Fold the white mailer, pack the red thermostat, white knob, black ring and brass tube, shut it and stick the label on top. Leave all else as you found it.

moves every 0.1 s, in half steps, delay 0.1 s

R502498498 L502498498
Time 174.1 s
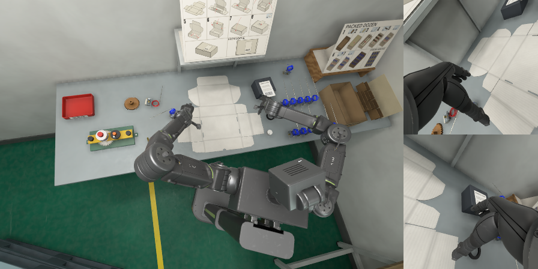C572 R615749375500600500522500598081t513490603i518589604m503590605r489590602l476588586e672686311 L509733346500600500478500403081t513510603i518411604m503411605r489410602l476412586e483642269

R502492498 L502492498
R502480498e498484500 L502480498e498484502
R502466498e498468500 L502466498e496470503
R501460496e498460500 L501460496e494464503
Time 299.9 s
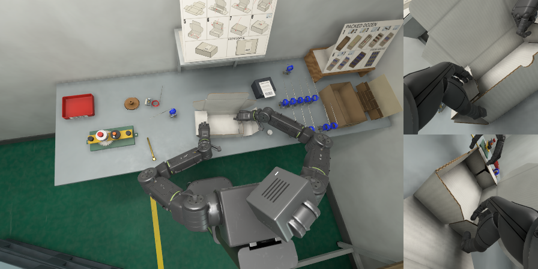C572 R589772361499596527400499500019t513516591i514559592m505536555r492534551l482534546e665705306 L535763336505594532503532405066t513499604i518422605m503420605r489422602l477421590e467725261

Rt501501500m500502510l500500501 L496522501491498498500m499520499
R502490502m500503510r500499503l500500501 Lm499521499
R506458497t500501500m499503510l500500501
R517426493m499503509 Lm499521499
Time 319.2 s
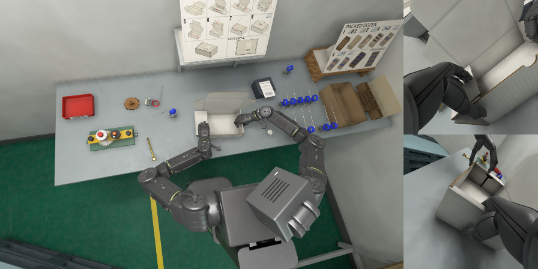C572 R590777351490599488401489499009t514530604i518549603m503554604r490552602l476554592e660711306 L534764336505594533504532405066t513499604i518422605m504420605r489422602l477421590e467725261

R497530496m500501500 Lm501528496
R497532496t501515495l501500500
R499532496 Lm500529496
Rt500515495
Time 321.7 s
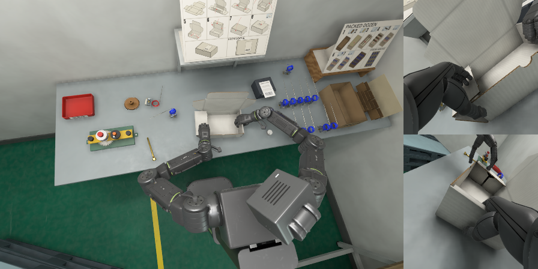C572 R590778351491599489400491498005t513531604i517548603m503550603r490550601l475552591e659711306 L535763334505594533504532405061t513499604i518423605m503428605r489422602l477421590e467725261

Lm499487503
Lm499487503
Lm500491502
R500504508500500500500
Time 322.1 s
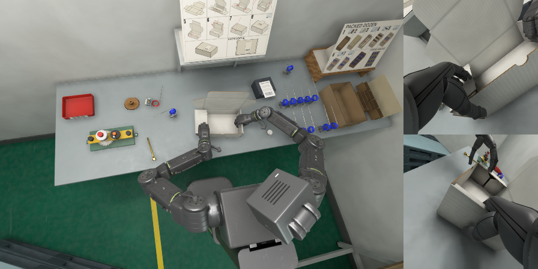C572 R590778351490599490401490499004t514533603i517549604m503550603r490550601l476552591e660711306 L534764335505595532504532405072t513499604i517420605m502411607r489422602l477421590e467725261

Lm501503501
R499504506498500498500t503530483 Lm501506501
Ri500488495 Li500504501m501508501
Li500505501m501510501
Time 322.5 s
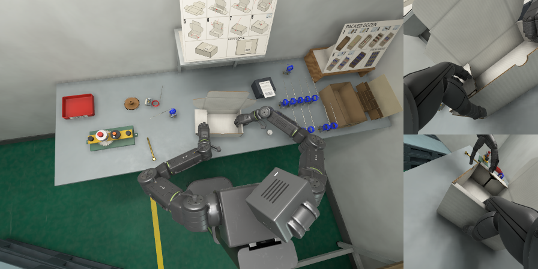C572 R590778352492599490400491497004t515534603i518550604m503551603r490551602l476552591e660711306 L534764335506595532504532405072t513499604i518420605m502411607r489422602l477421590e467725261

R498502502500500500500t502529484 Lm502511500
Rr500496499 Li500505501m502513500
Lm502514500
Li500505501m501516499
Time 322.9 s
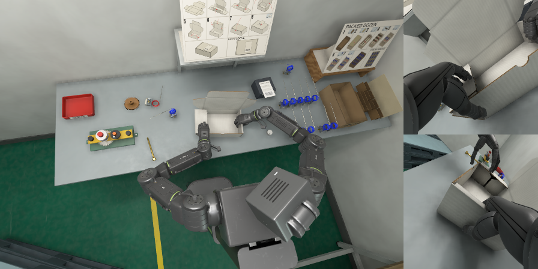C572 R590778352492599491400492497004t515534603i519550604m503551603r490551602l476552591e660711306 L534764335506595532504532405069t513499604i518422605m504415606r489422602l477421590e467725261

R498500502500500500500 Lm501517498
Lm500518498
Lm500517498
Rt502528484i498486494m501496498r500495498l500499500 Lm500516499
Lm500516499
Rt501516493i499492497m500498499r500497499 Lt500495500i500505500m499510501r500506500l500507502
Rt500502500i501499500m499500500r501500500l501500500 Li500504500m499507502
Rt500499500i501501500m499501500r500501500l501501500 Lt500495500r500505500
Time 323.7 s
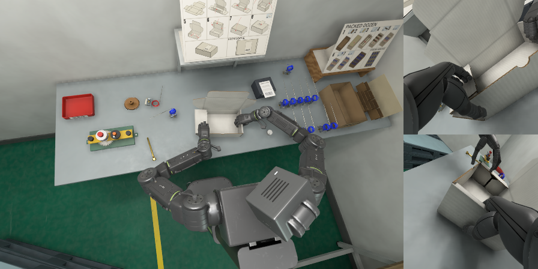C572 R590778352492599491400492496005t515534603i518550604m504552603r490551602l476552591e660711306 L534764336506595532504532405062t513497604i517423605m504422603r489425602l477424591e467725261

Rt500499499i501502500m500502500r500502500l500502500 Lt500495500i500505500r500504500
R500502500t500499499i501502500m500503500r500503500l500503500 Ll500501500
R500502500t500498499i500503500m500503500r500503500l500503500 Li500506500
Rt499490500i500507500m500506501r500506500l500506500 Li501506500
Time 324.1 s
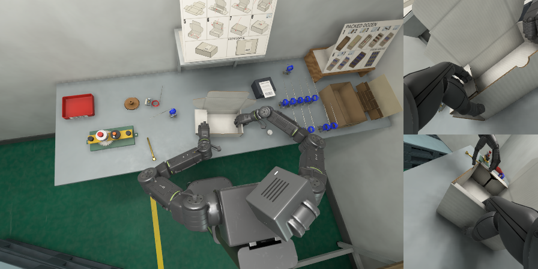C572 R590777352492599491400492497010t515531603i519553605m503554603r490554602l476555591e660711306 L534764336506595532504532405057t513492604i517423605m504422603r489427602l477428592e467725261

Rt498490501l500507500
Ri499504500m500503501r500503500l500507500 Li500507501m499501502
Ri499500501m500500501l501505500 Lt500492500i500506501m499504502
Lt501479497i500513500m499507501
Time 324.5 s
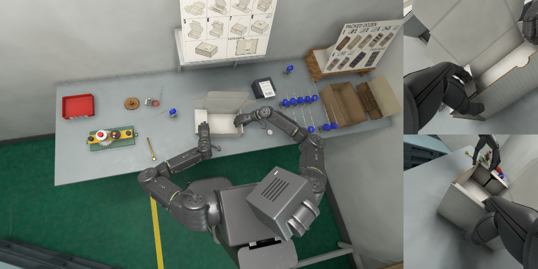C572 R590777352492599491400492497025t513521604i518559605m503559604r490559602l476563591e660711306 L534764336505595532504532405056t513491604i517424605m504422604r489427602l477428592e467725261

Rt499499500l501501500 Lt502468492i500521499m500511501
Rl501499500 Lt502470490i500523498m500513500r500504500l500501500
Lt501481495i500519499m500512501r500505500l500502500
Rl500498500 Lt501492498i500514499m500510500r500506500l500503500
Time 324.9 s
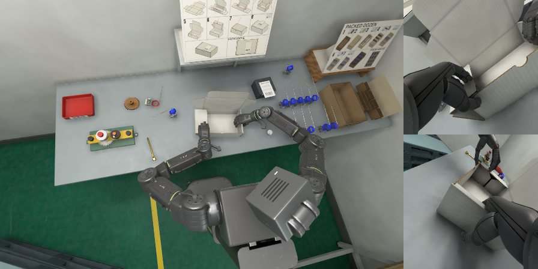C572 R590777352492599491400492497025t513520604i518558605m503558605r490559602l477564591e660711306 L535764335506594532504532405043t513478603i518425605m504422604r489428602l477429592e467725261

Lt500501500i500509500m499507501
Rl500498500 Lt500502500i500507500m499506501
Lt500503500i500505500m499504501
Lt500501500i500506500m499506501r500505500l500502500
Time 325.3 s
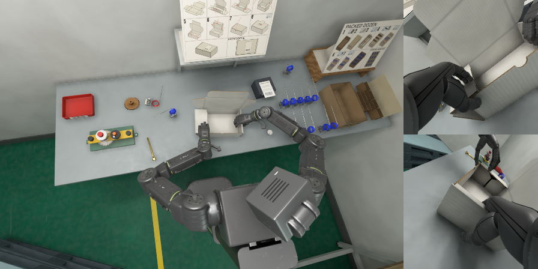C572 R590777352492599491400492497025t512520604i518558605m503558605r490559602l477562591e660711306 L535763336506594532504532405044t513482604i518427605m504424604r489430602l477433592e467725261

Lt500501500
R498504500l500499501 Lt500506501i500505501r500500501l500496500
R495518497496502501500 Lt500507501r500499500
R493534493494504499500l499499500 L498518498t500507500i500503500m499506501
R492540491490504500500 L499486492i500504500m499508501
R498502502500500500500 L498502502500500500500i500506500m499510501
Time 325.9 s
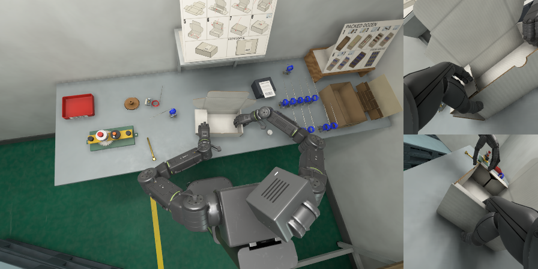C572 R590778352491599491400491498025t512520604i518558605m503558605r490559602l476560592e659712306 L535763335506595532504532405052t513489604i518426605m504423604r489429602l477428592e467725261

R503498504l501501500 Lt500501500m500511500
Li500501500m500507500
Lm500505501
Li500498500
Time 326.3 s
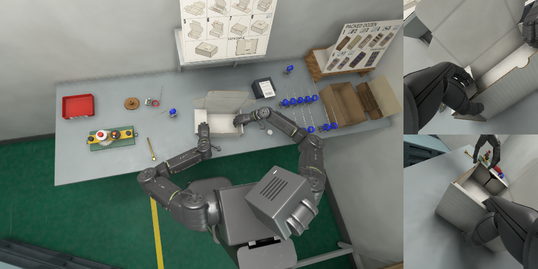C572 R589778352491599492400491497025t512520604i518558605m503558605r490559602l476561592e660712305 L534763336506594533504533406046t513491604i518432605m503431604r489430602l477428592e467725260

hold
R502504498494502499500 L501490494494500499500
R503510493488504500500 L501460485491500498500m500503501
R503510493486506501500 L486428482491502498500e472464512
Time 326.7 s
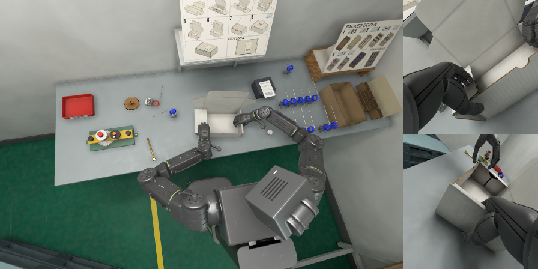C572 R589778352492599490400491498025t512520604i518558605m503558605r490559602l476561592e660712306 L534761335506595531504531405046t513491604i518430605m503433606r489430602l477428592e467724261

R502510491 L462408483494504499500
R503510493492502500500 L445412500494512501500m501500500
L437424522494524503500m501498500
L439440542494536503500m500497499
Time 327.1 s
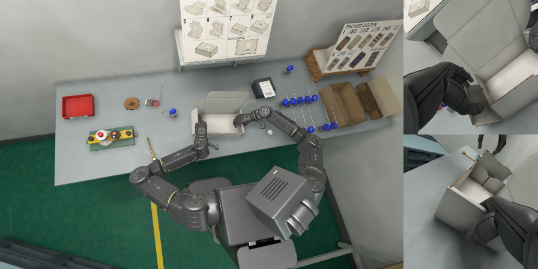C572 R589778352491599487400491500025t512520604i518558605m503558605r490559602l476561592e659712306 L527747334507596527498528404046t513491604i518430605m504434606r489430602l477428592e458714261

L445448551494542503500
L449450551496544501500m500498500
L451450542496546501500
L454446527496546503500m500499500
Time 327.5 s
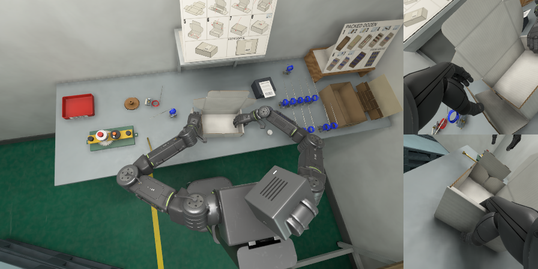C572 R589778352491599487400491500025t512520604i518558605m503558605r490559602l476561592e659712306 L518739342512597522474524407048t513491604i518430605m504431605r489430602l477428592e451701261

L456444513494544503500
L458440496495544505500
L460438483495544505500
L463448475495546505500
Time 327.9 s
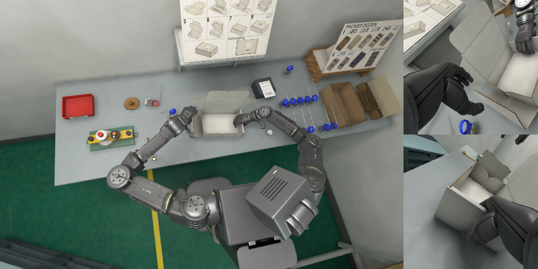C572 R589778352491599487400491500025t512520604i518558605m503558605r490559602l476561592e660712306 L512731343514598516453521414048t513491604i518430605m504430605r489430602l477428592e447692260

L463464477493546503500
L466494482492546501500
L468526492493546497500
L467560500493546495500
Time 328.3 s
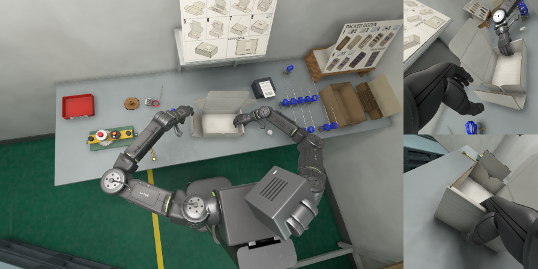C572 R589778352491599487400491500025t512520604i518558605m503558605r490559602l476561592e659712306 L504727340515598508430517431048t513491604i518430605m504430605r489430602l477428592e445687257

L469586506493546493500e518534529
L469602510492546491500
L470608512492546491500
L478588510495536493500
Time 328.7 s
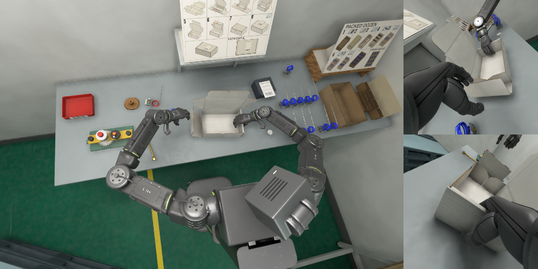C572 R589778352491599487400491500025t512520604i518558605m503558605r490559602l476561592e659712306 L499742341521598499415517450048t513491604i518430605m504430605r489430602l477428592e448694262

L489554504497522494500
L496522501498510498500
hold
hold
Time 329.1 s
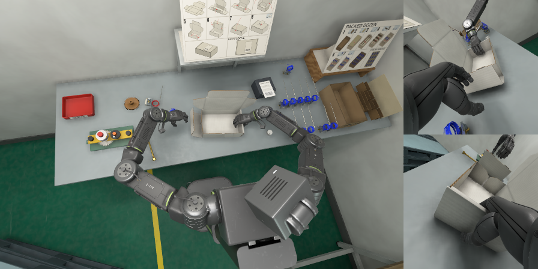C572 R589778352491599487400491500025t512520604i518558605m503558605r490559602l476561592e660712306 L497749341523597495411519458048t513491604i518430605m504430605r489430602l477428592e451698266

L502500500
L502504502
L501522504
L500540508502502502500
L500554510
